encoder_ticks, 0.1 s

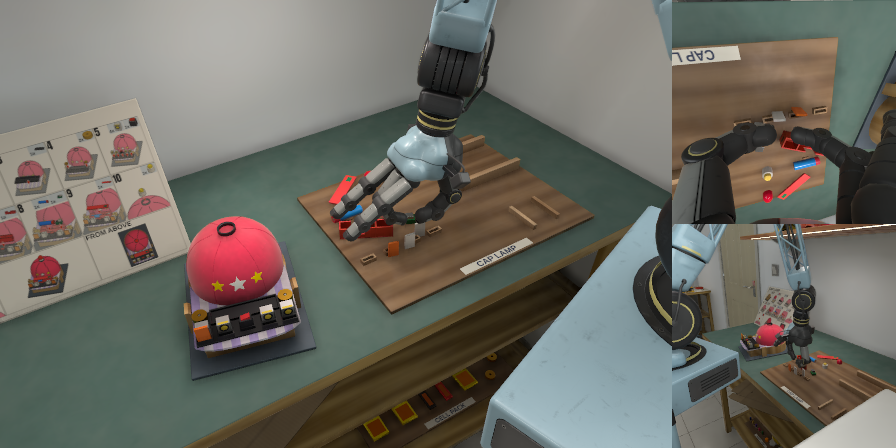R joints 13 28 -6 137 47 20 -127, 499 -81 71, 9 18 -98, 42 89 20, 17, tips 0 -21 158, 30 124 157, 0 19 160, -30 125 157. Torso joints 553. Camera 77 481 656, 56 -52 -64, -71 -70 -6
2191,2365,1984,3605,2581,2271,602,17,0,-21,158,30,124,157,0,19,160,-30,125,157,553

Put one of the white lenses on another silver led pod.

2205,2379,2000,3603,2594,2258,587,16,0,-21,158,30,124,157,0,19,160,-30,125,157,553
